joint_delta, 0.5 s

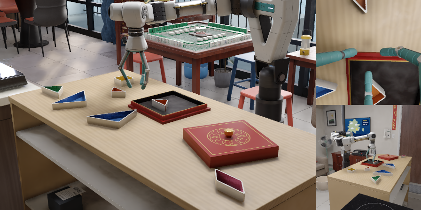R joints 82 32 -72 77 -101 101 65, 602 -124 79, -1 0 -100, -93 38 1, 49, tips 0 -31 199, 27 16 199, -27 16 199. Torso joints 369. Base. Camera 1428 1460 652, -47 -81 -35, -86 51 -1

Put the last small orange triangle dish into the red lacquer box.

R484584517425480474622499t500500500i500500500m500500500 B500500500
